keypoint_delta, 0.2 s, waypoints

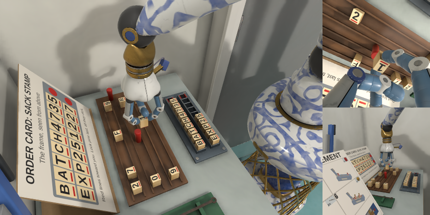R -45 460 400, -2 100 1, 38 1 -92, 29, tips 0 29 102, 17 9 147, -17 9 147. Base. Camera 568, 1 73 68, 100 -1 0

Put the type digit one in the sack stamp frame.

R546500527508501488497500514t500499500i493499498m507499498 B500500500
